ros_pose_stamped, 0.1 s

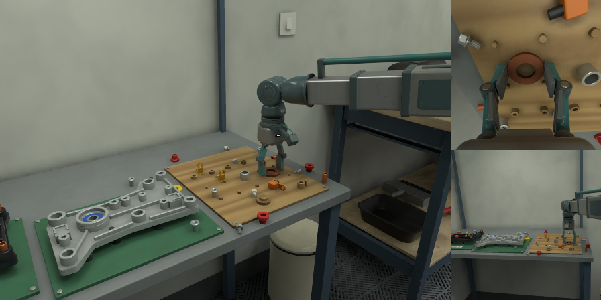R 303 -575 16, -1 0 -100, 100 -7 -1, 51. Base. Camera 916 139 464, -50 -78 -38, -84 55 -1
pose: {position: {x: 0.3031, y: -0.5746, z: 0.0162}, orientation: {x: -0.731, y: -0.682, z: 0.002, w: 0.001}}
gripper: {position: 0.0508}
base: {forward: 0.0000, left: 0.0000, turn_left: 0.000}

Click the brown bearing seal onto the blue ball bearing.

pose: {position: {x: 0.3030, y: -0.5745, z: 0.0162}, orientation: {x: -0.731, y: -0.682, z: 0.002, w: 0.001}}
gripper: {position: 0.0409}
base: {forward: -0.0001, left: 0.0000, turn_left: 0.000}
